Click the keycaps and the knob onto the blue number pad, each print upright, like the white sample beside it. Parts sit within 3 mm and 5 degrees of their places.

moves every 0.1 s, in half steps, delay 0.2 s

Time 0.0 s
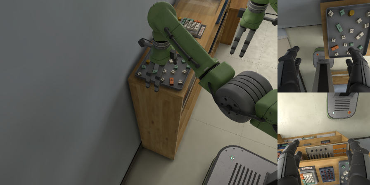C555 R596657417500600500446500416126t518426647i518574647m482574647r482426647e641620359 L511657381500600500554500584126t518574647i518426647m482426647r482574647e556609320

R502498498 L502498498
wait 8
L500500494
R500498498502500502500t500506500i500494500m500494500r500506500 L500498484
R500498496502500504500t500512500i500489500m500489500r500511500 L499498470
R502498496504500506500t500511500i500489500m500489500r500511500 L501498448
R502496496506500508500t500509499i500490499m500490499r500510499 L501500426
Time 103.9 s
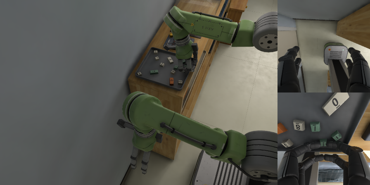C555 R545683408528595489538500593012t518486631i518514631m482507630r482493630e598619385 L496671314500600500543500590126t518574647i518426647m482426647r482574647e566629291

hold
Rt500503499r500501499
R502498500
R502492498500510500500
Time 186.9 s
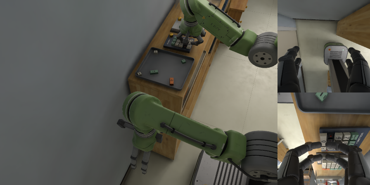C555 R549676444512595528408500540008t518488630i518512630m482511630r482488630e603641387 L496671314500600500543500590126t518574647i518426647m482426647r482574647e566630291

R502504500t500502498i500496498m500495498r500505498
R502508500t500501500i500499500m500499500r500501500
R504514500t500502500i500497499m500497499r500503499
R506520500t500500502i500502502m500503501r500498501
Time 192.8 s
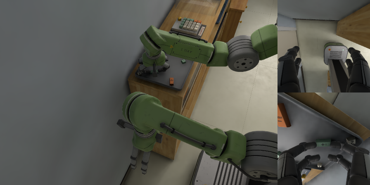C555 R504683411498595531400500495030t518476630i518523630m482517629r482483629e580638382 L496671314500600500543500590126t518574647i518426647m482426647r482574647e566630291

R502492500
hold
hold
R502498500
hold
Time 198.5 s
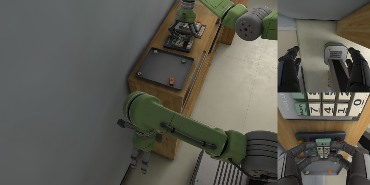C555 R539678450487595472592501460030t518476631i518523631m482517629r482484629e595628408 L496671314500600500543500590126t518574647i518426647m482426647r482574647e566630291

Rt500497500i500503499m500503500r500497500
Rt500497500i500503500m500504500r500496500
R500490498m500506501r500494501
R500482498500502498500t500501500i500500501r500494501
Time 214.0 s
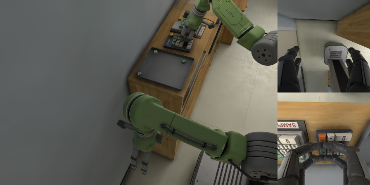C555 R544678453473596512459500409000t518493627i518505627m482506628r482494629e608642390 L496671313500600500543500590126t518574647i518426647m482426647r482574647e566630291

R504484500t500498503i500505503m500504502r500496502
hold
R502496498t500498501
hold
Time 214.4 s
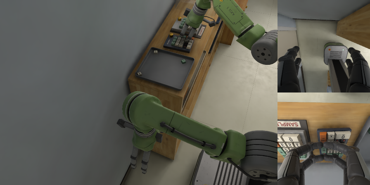C555 R544676454472595512459500409001t518491630i518508630m482508630r482491630e608641390 L496670314500600500543500590126t518574647i518426647m482426647r482574647e566630291

hold
R496498488500490500500t500497500i500503500m500503500r500498500
R491498472500478500500t500494500i500506500m500507500r500494500
R487498450500464502500
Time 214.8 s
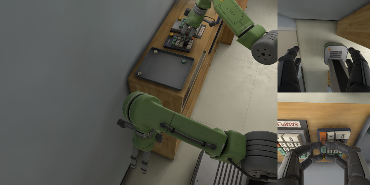C555 R544676453472595512460500408004t518490631i518510630m482510630r482490630e608641390 L496671314500600500543500590126t518574647i518426647m482426647r482574647e566630291

R481498432500450502500
R477498422500440500500
R476498418500436500500
R478500418500436500500
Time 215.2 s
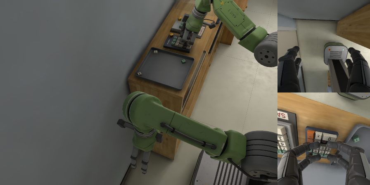C555 R541675442469595504489500401015t518484631i518516631m482516630r482484630e610641387 L496670314500600500543500590126t518574647i518426647m482426647r482574647e566630291

R478502420498438502500
R481512426498442502500
R485520436498448500500
R491520454498462500500
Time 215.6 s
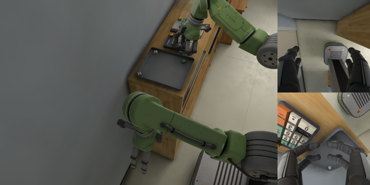C555 R536676425471595490534500406016t518484631i518516631m482516630r482484630e610640385 L496671314500600500543500590126t518574647i518426647m482426647r482574647e566630291

R495512472500478502500
R500506486500490500500
R500502494
hold
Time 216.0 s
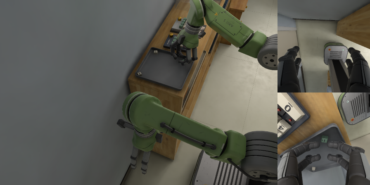C555 R534680416475595483556500417016t518484631i518516631m482516630r482484630e610641383 L496671314500600500543500590126t518574647i518426647m482426647r482574647e566630291

hold
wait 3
R504500500500500502500t500506500i500495500m500495500r500505500
R504502500
R502504498i500495500m500495500r500505500
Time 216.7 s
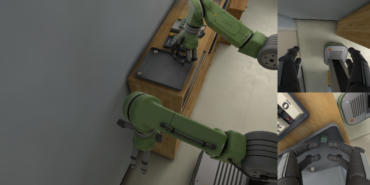C555 R534680416475595482556500417015t518484631i518516631m482516630r482484630e610641383 L496671314500600500543500590126t518574647i518426647m482426647r482574647e566630291

R502504498t500503500i500495500m500495500r500505500
Rt500503500i500495500m500495500r500505500
R502502500t500503500i500495500m500495500r500505500
R502504500t500504500i500495500m500495500r500505500
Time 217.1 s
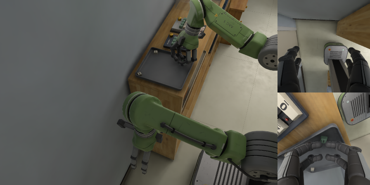C555 R534681416474595482556500417004t518490631i518510631m482511630r482490631e610641383 L496671314500600500543500590126t518574647i518426647m482426647r482574647e566630291

R502506500t500500499i500499499m500499499r500501499
R502506498t500502498i500495497m500496497r500505497
R502508498t500504497i500492495m500492495r500508495
R498506496t500506497i500491495m500491495r500509495
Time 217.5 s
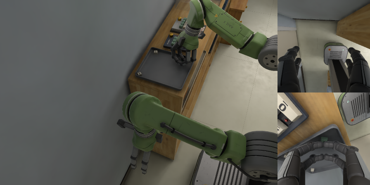C555 R534681416474595483556500417000t518493630i518506630m482507631r482493631e611641383 L496671314500600500543500590126t518574647i518426647m482426647r482574647e566630291

R494504492500500500500
R488504488i500492497
R484504486
R486504488
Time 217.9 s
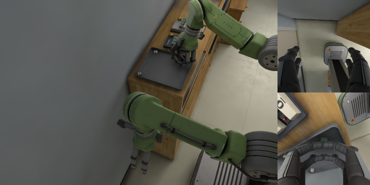C555 R533682415474595483556500417000t518494629i518505629m482506630r482495630e610641383 L496671314500600500543500590126t518574647i518426647m482426647r482574647e566630291

R492504492
R498500494
R500496496
R502490498
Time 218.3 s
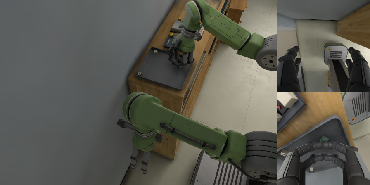C555 R530682413474595483556500417000t518494629i518505629m482506630r482495630e609641383 L496671314500600500543500590126t518574647i518426647m482426647r482574647e566630291

R502486500
R502488500t500505497m500492496
R502494498
hold
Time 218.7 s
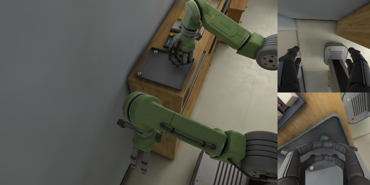C555 R530680413474595483556500417000t518493630i518505630m482506630r482495630e609641383 L496671314500600500543500590126t518574647i518426647m482426647r482574647e566630291

hold
R502500500500508500500
R502500502500518500500t500502498i500497497m500496497r500504497
R502498502500532500500t500495500i500506500m500505500r500495500
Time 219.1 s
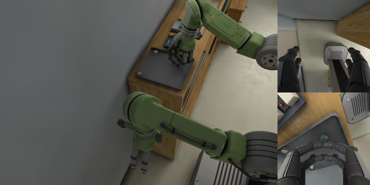C555 R530680413474595483554500416000t518493630i518505630m482506630r482494630e609641383 L496671314500600500543500590126t518574647i518426647m482426647r482574647e566630291

R500498504500542500500t500490501i500512501m500510501r500489501
R500498504500546500500m500510501
R502498504500544500500
R502498504500532500500t500498500i500503500r500497500
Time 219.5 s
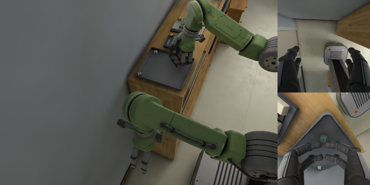C555 R530680414470595491529500404013t518485631i518514631m482514631r482486631e611642381 L496671314500600500543500590126t518574647i518426647m482426647r482574647e566630291

R502500502500520500500t500500499m500501500
hold
R502498500500504500500t500501500
R502498500
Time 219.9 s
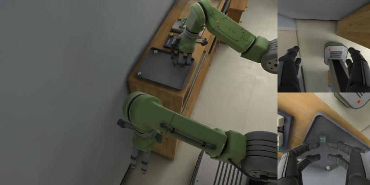C555 R530680415469595496513500401017t518484630i518517631m482517631r482483631e613643380 L496671314500600500543500590126t518574647i518426647m482426647r482574647e566630291

hold
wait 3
R502510500
R502518502
R502518502
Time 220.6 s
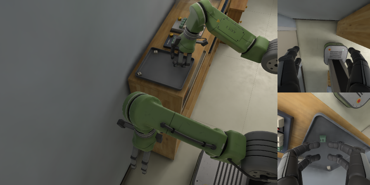C555 R530680415469595496512500401016t518484631i518517631m482517631r482483631e613643380 L496671314500600500543500590126t518574647i518426647m482426647r482574647e566630291

R502510500
hold
hold
hold
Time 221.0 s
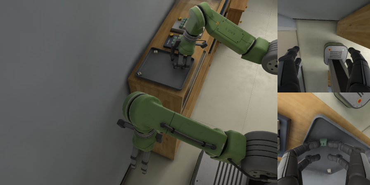C555 R530683415469595496512500401016t518484631i518517631m482517631r482483631e613644380 L496671314500600500543500590126t518574647i518426647m482426647r482574647e566630291

Rt500505500i500495500m500495500r500505500
hold
Ri500495500m500495500r500505500
Rt500499500i500499500m500495500r500505500
Ri500499499m500495500r500505500
Rm500495500r500505500
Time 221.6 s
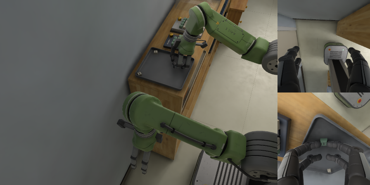C555 R530683415469595496512500401011t518487631i518515632m482512631r482488631e613644380 L496671314500600500543500590126t518574647i518426647m482426647r482574647e566630291

Rm500495499r500505499
Rt500503498i500496498m500498498r500502498
Ri500495498m500498498r500502498
Rt500504499i500494498m500497498r500503498
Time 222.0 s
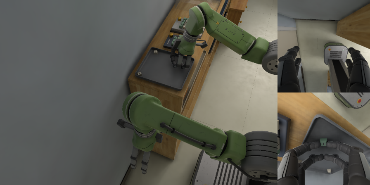C555 R530683415469595496512500401012t518486631i518514631m482507631r482493631e613644380 L496671314500600500543500590126t518574647i518426647m482426647r482574647e566630291

R502498500
R502494500
Rm500498499
hold
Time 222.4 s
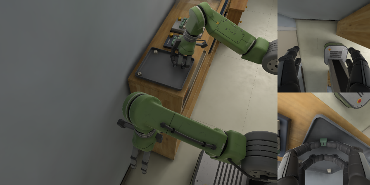C555 R530683415469595496512500401011t518487631i518514631m482506630r482494630e613644380 L496671314500600500543500590126t518574647i518426647m482426647r482574647e566630291

R502498498
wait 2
R502490502500508500500
R500482504500522500500
R502472504500540500500
